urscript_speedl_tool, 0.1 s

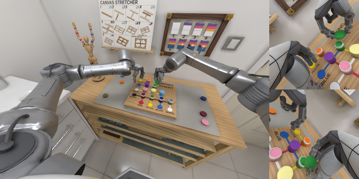R 174 416 560, 0 100 1, -20 -1 98, 31, tips 14 23 134, 26 71 135, 6 70 136, -11 46 60. L 29 414 581, 2 100 2, -64 3 -76, 56, tips 13 -14 134, 26 -86 135, 7 -87 136, -11 -44 71. Base. Camera 530, 0 67 74, 100 0 0

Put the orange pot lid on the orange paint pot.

speedl(in_tool([0.034, 0.024, 0.026, 0.06, 0.00, -0.05]), a=5) # right
rq_move(215) # right
set_thumb([0.000, 0.000, 0.000]) # right
set_index([0.000, 0.000, 0.000]) # right
set_middle([0.000, 0.000, 0.000]) # right
set_ring([0.000, 0.000, 0.000]) # right
speedl(in_tool([-0.240, 0.022, -0.007, 0.02, 0.01, -0.14]), a=5) # left
rq_move(117) # left
set_thumb([0.000, 0.000, 0.000]) # left
set_index([0.000, 0.000, 0.000]) # left
set_middle([0.000, 0.000, 0.000]) # left
set_ring([0.000, 0.000, 0.000]) # left
set_base([0.000, 0.000, 0.00])
